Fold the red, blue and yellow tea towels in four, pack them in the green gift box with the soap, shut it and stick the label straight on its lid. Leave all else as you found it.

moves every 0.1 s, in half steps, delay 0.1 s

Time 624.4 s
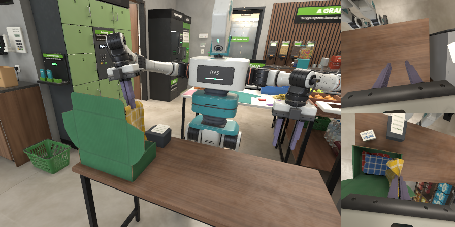C522 R460568434519598491590479461004e455530509 L613595407500600500592500461050e677539445

R494516502499500498500e493502508
R498520501
R502520499499500498500
R502520499
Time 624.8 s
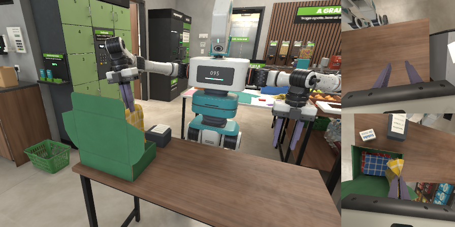C522 R459572435519598491590479461004e454531511 L613595407500600500592500461050e677540445

R502522499500500497500
R504522499
R509520495498500497500
R517518492
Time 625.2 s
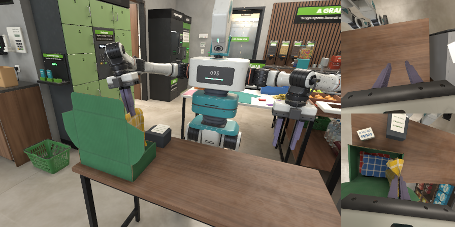C522 R460577434521597491589477461004e453535512 L613595407500600500592500461050e677540445

R521516491498500497500
R521516491
R521518491499500496500
R519518492499500496500
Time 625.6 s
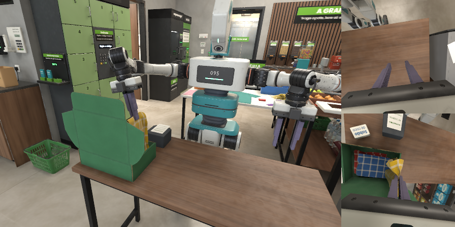C522 R465581432523597490589475461004e453537511 L613595407500600500592500461050e677540445

R511520494499500496500
R503524498498500497500
R500526500496500495500
R497526502498500494500
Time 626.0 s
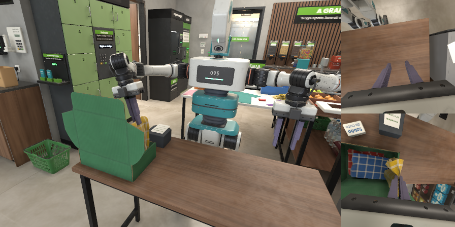C522 R467586431525596488588472462004e453540511 L613595407500600500592500461050e677540445

R487522505498500494500
R479518509495500494500
R474518513495502494500
R473516511495500494500
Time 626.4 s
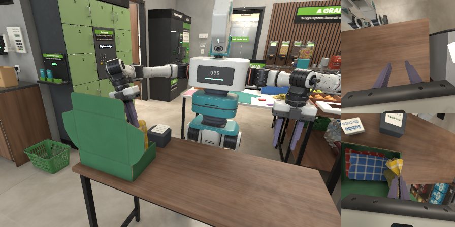C522 R462591433530594485586467462004e450544516 L613595407500600500592500461050e677540445

R473516511495500494500
R474516513495500494500
R471518512496502495500e489502519
R471520512496502495500e491504517
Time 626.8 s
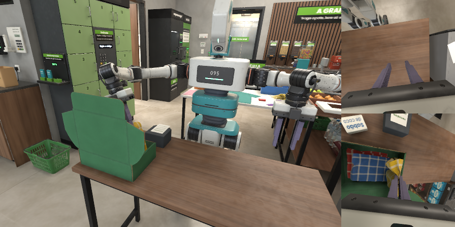C522 R457594435534592483585462463004e448546519 L613595407499600500592500461050e677540445

R471520512496502495500
R471522512493500495500
R470522513493500495500
R471520512495502497500
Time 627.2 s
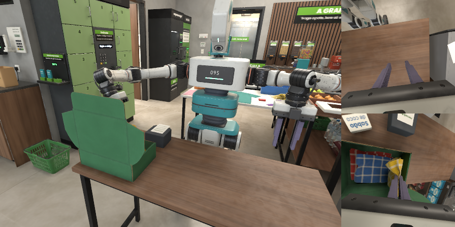C522 R450599439538590478583457464004e446549525 L613595407499600500592500461050e677539445

R471522512
R473524511497502500500
R476528511496502501500
R474526513
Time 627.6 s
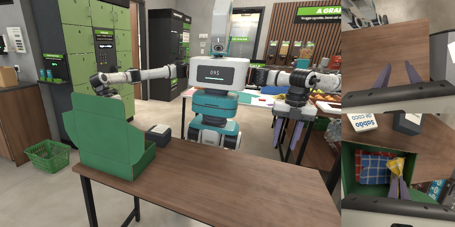C522 R445604441538589476582456464004e445551527 L613595407499600500592500461050e677539445

R473526511497502502500
R475526510
R476526511497502502500
R474526513
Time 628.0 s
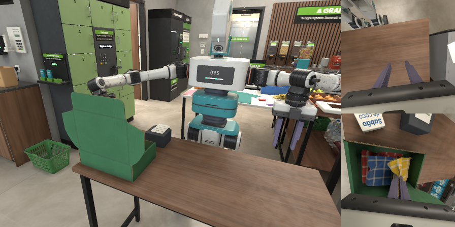C522 R438611444536590473582456464004e444554531 L613595407499600500592500461050e677539445

R473524511497502500500
R475524510496502501500
R477524510498500504500
R480522510501500507500
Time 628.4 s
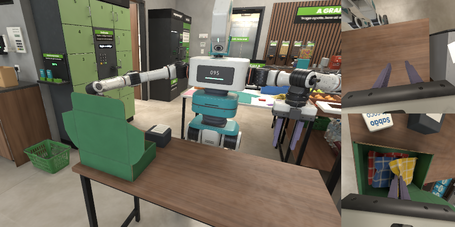C522 R433616446534589471583457464004e444556533 L613595407500600500592500461050e677539445

R481520508501502507500
R482518506502502506500
R489512506501500504500
hold
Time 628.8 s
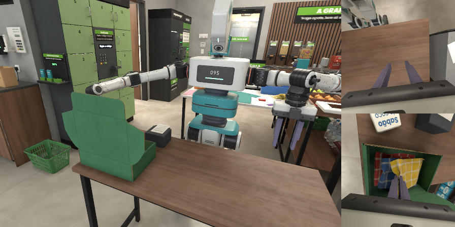C522 R429620448530591472584461463004e443557533 L613595407500600500592500461050e677539445

R500498500500500500500
hold
hold
R492510503500500503500
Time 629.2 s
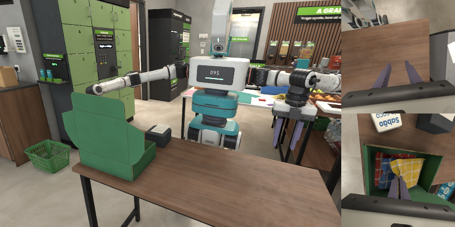C522 R429620448530591472584461463004e443557533 L613595407500600500592500461050e677539445

R483518508502500506500
R479520509502502506500
R481520508501502507500
R482520509501500507500
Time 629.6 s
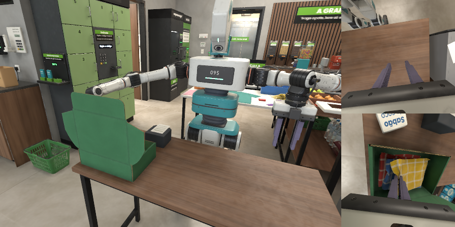C522 R426623449526593472586465462004e444557534 L613595407500600500592500461050e677539445

R482518509501500507500
R488512504
R496504501501500502500e499492498
R500500500
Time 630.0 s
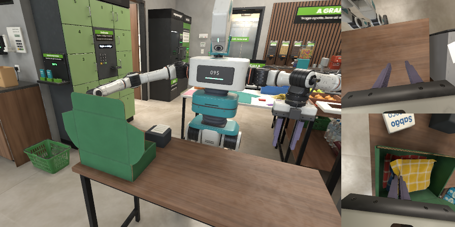C522 R423627450522594473587469462004e443557534 L613595407500600500592500461050e677539445

hold
hold
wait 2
R497504502500500503500
R495508504502500506500
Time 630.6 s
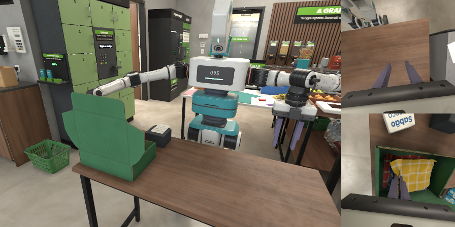C522 R423627450522594473587469462004e443557535 L613595407500600500592500461050e677539445

R494510505505500506500
R492508503504500505510
R494504502501500504506
R496502501500500503516
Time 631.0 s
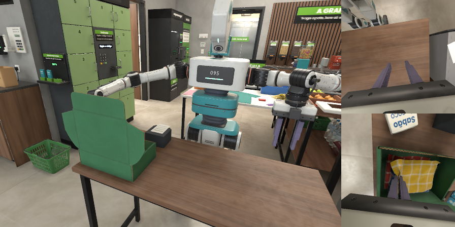C522 R421629451518595475588473461004e443557535 L613595407500600500592500461050e677539445

R497500502500500500500
R497498502500500500517
R497498500500500500500
R497496500500500500512
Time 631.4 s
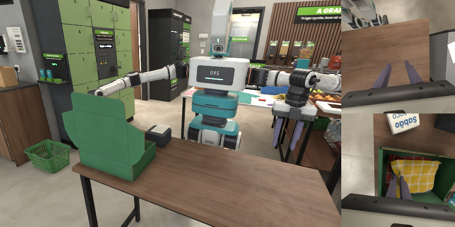C522 R421629452517595475589474461010e443557535 L613595407500600500592500461050e677539445

R498496501
R497494502
R494488502
R492480503501500502500
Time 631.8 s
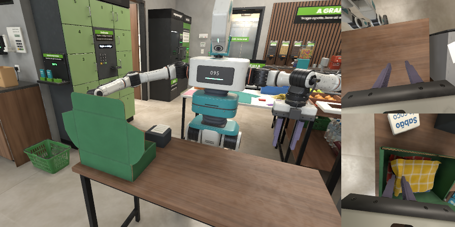C522 R420628452517595475589474461022e443557535 L613595407500600500592500461050e677539445

R492476506504500502500
R492476506504500502500
R494476505502500503500
R494474505502498503500
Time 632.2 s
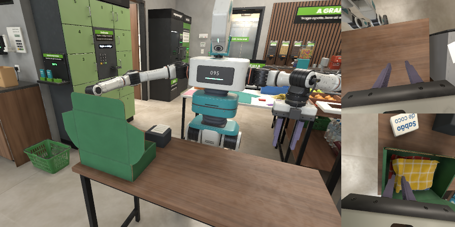C522 R418622453516596477589476461022e443554535 L613595407500600500592500461050e677539445

R503468508505498503500
R515460506508500507500
R521456507509500508500
R521454507509500508500
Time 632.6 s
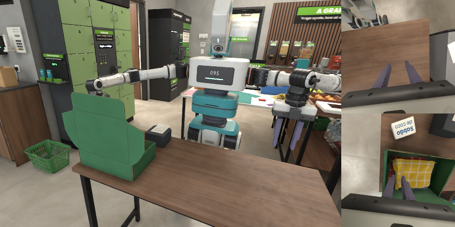C522 R420614454512598482590482460022e442551536 L613595407500600500592500461050e677539445

R519456508509500508500
R519460508508498507500
R512474506
hold
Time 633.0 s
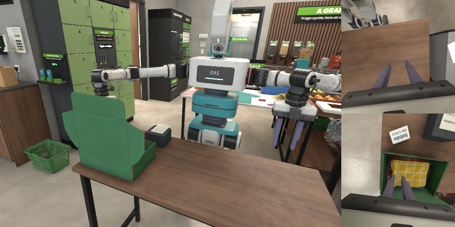C522 R424605456506599487591489460022e442547536 L613595407500600500592500461050e677539445

hold
hold
hold
hold
R511504527504490502516
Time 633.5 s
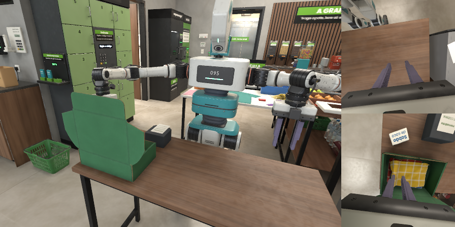C522 R424605456506599487591489460022e442547536 L613595407500600500592500461050e677539445

R521508552507480505532e490494546
R524508563505478506500
R524506563507478505540
R525508564508476504521
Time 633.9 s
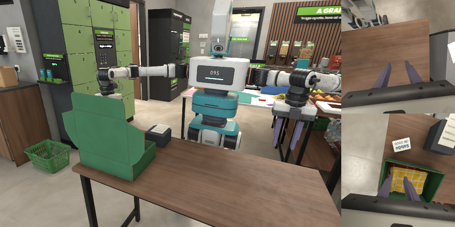C522 R428606465504600491595493471049e440547545 L613595407499600500592500461050e677539445

R524510560507478505515
R520520555505480503500
R518532549506482501514
R517538545506482501500
